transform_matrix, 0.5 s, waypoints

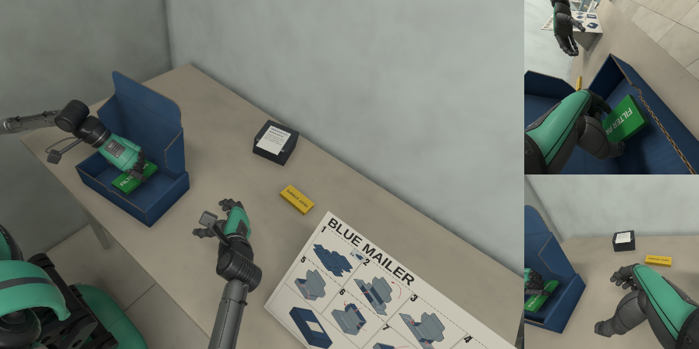R 476 -207 133, -8 74 -67, 99 11 1, 80, tips 15 -1 124, 21 94 125, 4 94 125, -13 95 122, -28 94 107. L 455 84 53, 32 5 -95, -18 98 -1, 36, tips 14 -10 124, 15 -77 125, 6 -45 62, -10 -43 56, -22 -42 51. Base. Camera 209 -495 775, 54 35 -76, 66 -74 13
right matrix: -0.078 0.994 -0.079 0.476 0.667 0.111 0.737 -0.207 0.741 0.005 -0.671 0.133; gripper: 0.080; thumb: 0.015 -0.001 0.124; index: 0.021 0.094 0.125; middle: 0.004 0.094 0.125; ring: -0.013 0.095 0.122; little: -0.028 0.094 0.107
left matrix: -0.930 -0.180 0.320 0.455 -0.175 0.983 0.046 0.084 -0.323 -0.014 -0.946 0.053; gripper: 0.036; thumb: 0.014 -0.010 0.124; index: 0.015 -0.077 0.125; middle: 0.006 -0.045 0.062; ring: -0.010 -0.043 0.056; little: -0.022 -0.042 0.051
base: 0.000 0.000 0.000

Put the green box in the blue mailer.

right matrix: -0.078 0.994 -0.079 0.476 0.667 0.111 0.737 -0.208 0.741 0.005 -0.671 0.133; index: 0.021 0.095 0.125; middle: 0.004 0.093 0.126; ring: -0.013 0.095 0.121; little: -0.028 0.096 0.107
left matrix: -0.930 -0.180 0.321 0.456 -0.175 0.984 0.045 0.084 -0.324 -0.014 -0.946 0.019; gripper: 0.021; thumb: 0.014 -0.023 0.123; index: 0.016 -0.065 0.123; ring: -0.011 -0.044 0.055
